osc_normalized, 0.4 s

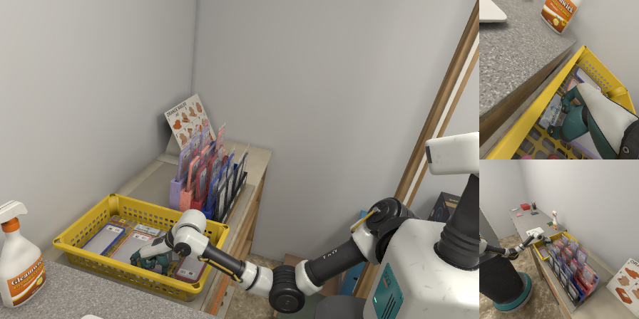R 606 -243 875, 0 0 -100, 100 -2 0, 41, tips 15 15 125, 21 42 63, 3 101 125, -10 38 59, -21 38 54. Base. Camera 380 444 1650, 2 -89 -45, -99 -9 13

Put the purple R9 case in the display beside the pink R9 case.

[0.003, -0.012, 0.106, 0.144, -0.014, -0.001, 0.46, 0.000, 0.000, 0.000, 0.000, 0.000, 0.000, 0.000, 0.000, 0.000, 0.000, 0.000, 0.000, 0.000, 0.000, 0.000, 0.000, 0.000, 0.000]
